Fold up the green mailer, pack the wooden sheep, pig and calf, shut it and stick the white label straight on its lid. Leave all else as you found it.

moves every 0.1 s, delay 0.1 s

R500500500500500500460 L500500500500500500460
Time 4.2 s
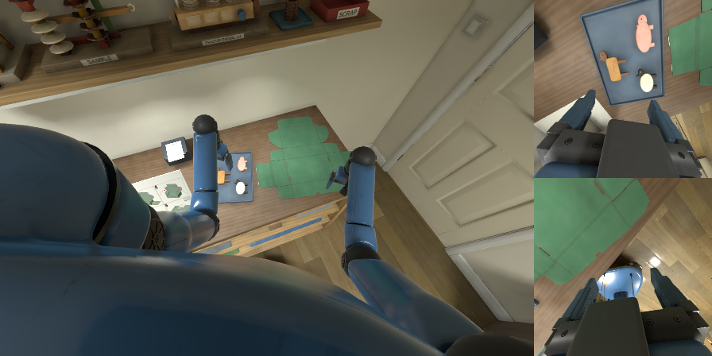C561 R573692341500600500594500467094e559643263 L445683365500600500594500467094e449647289

R501499493500500500460 L507500495500500500460
R503497483501500500460 L517501489501500500460
R506495473 L527502481
R508493465501500499500 L535502475502500499460
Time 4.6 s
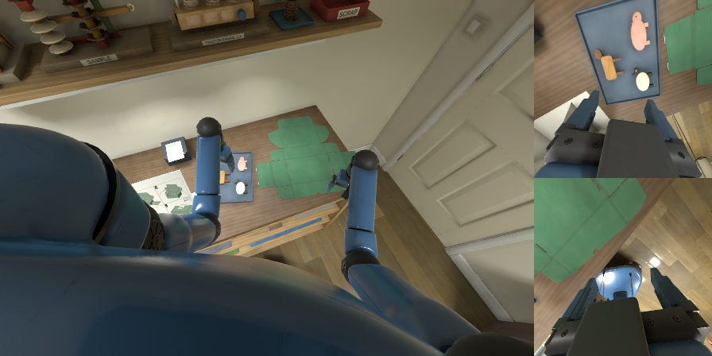C561 R574691336500600501594500467089e559644259 L450683362500600501595500467074e450648286

R509492460502500499460 L540503473502500499460
R509492459502500500460 L540503473501500499460
R509493461501500500460 L539503474501500499462
R508494464501500499462 L538504475501500499500
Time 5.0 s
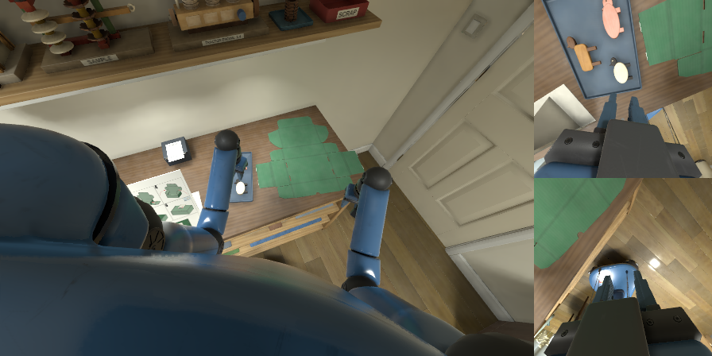C561 R578688320501600504594501467031e557649245 L467684351500600503595501467017e453650276

R506495471 L531504479501500499500
R504496479 L522502485
R502498488 L513501492
R501499495
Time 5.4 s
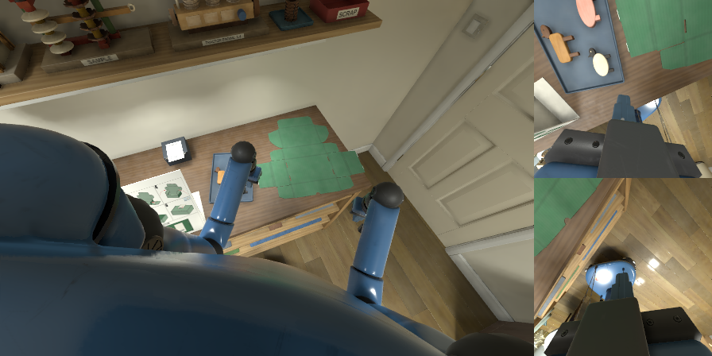C561 R581686308502600505594500467000e555651233 L480686343501600505595501467000e454651269

R500500499500500500500
hold
hold
R500500500 B501497502
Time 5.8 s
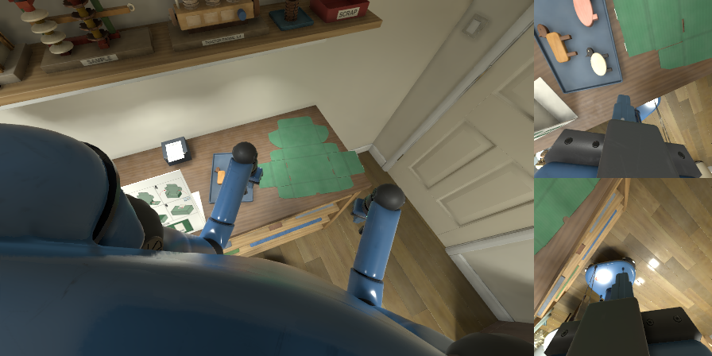C561 R581686307502600505594500467000e555651232 L480686343501600504595500467000e454651268

B505490509
B510481519
B515471528
B519462535
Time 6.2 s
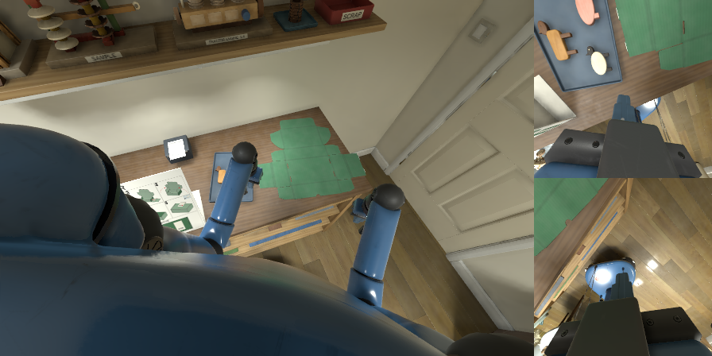C561 R582685307502600505594500467000e557651233 L481686343502600505595500467000e456651269

B524455541
B527450547
B529446552
B531444555
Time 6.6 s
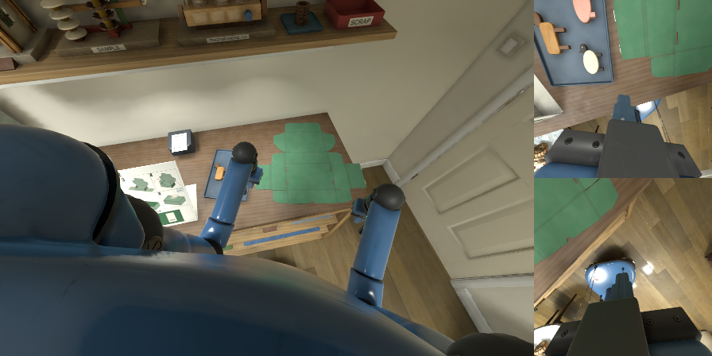C561 R581686307502600505594500467000e555651233 L480686343501600505594500467000e453651269

B532443556
B532443556
B531444554
B529448551
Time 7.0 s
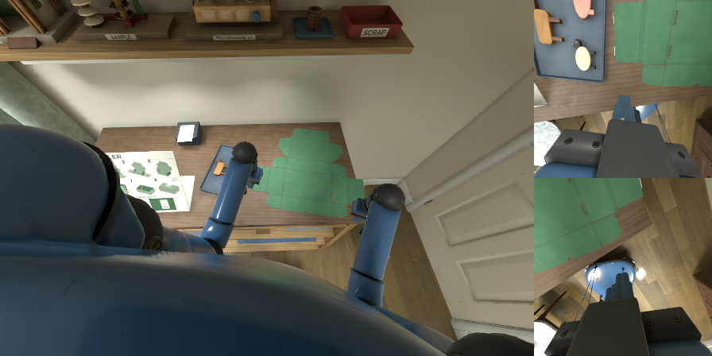C561 R581686307502600505594500467000e552651231 L480686343501600505594500467000e451651269

B525453545
B521459539
B517466533
B513475525
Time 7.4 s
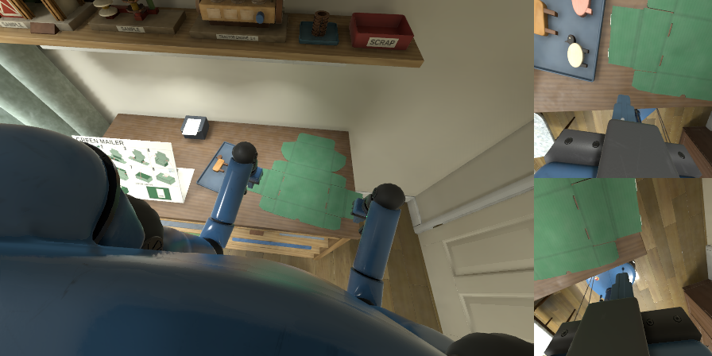C561 R580686307501600505594500467000e554651232 L479686343501600504594500467000e452651268

B508484516
B503493506
hold
hold
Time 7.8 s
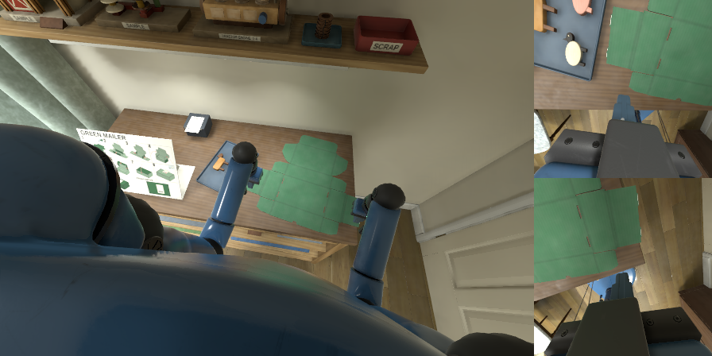C561 R580686307501600505594500467000e554651232 L479686343501600504594500467000e452651268

hold
hold
L502500500
hold
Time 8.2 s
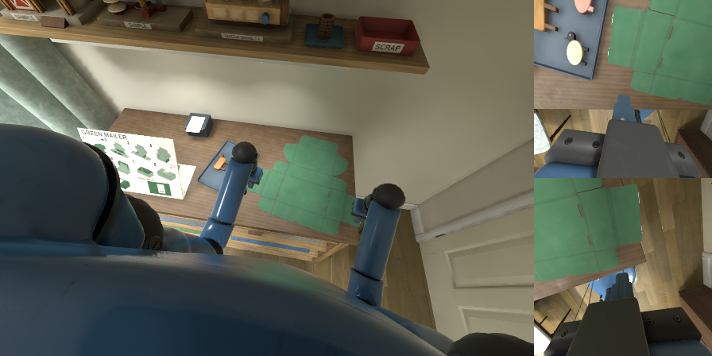C561 R581686307502600505594500467000e556651233 L480686343502600505595500467000e454651269

hold
hold
hold
hold
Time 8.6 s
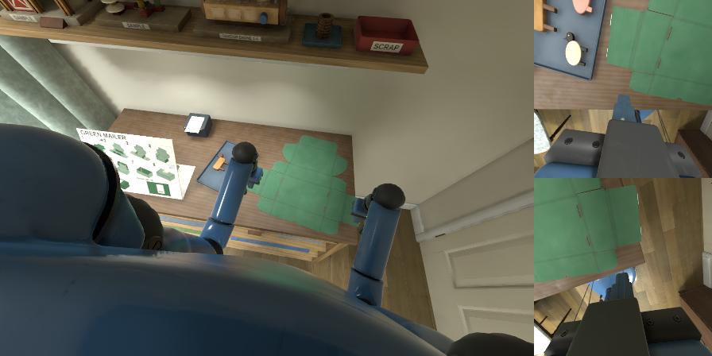C561 R581686307502600505594500467000e555651232 L480686343501600504594500467000e453651268

R500504500e500504500 L500504500e500504500
R501512500e500512500 L501512500e500512500
R501520500e500519499 L501520500e500519500
R500525500e500521499 L500524500e500521499
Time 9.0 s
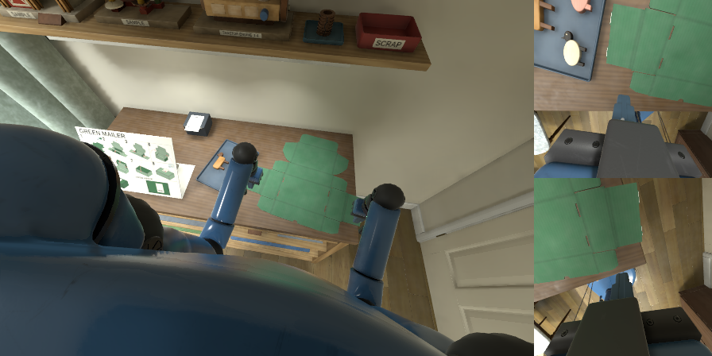C561 R581686307502600505594500467000e555650232 L480686343501600505595500467000e453650268

R499525500e499521499 L499524500e499521499
R499521500e500521499 L499522500e500521499
R500517500e500521501 L500519499e500521500
R500511500e501519502 L500512500e501519502
